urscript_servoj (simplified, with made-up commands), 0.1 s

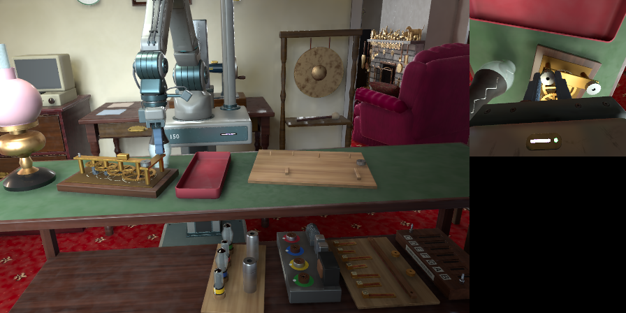R joints 8 24 -2 120 1 37 75, 478 -71 97, -1 0 -100, 100 9 -1, 24. Torso joints 496. Base. Camera 1424 98 398, -94 4 -33, 5 100 -3
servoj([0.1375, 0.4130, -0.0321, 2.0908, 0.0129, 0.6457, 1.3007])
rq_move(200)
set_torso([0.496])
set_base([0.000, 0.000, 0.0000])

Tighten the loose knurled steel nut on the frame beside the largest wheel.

servoj([0.0716, 0.4247, -0.1100, 2.0891, 0.0682, 0.6401, 1.7121])
rq_move(254)
